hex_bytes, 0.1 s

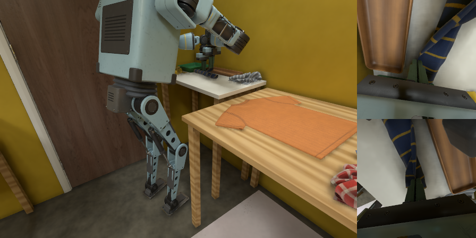R 208 251 1285, 0 100 0, 95 0 31, 2. L 175 301 1434, 0 100 0, -86 0 -52, 2. Base. Camera 1127, -3 44 90, 100 6 0

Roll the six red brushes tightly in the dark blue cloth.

7FF84981D8018007A5F8D800800800800800800F93800800800
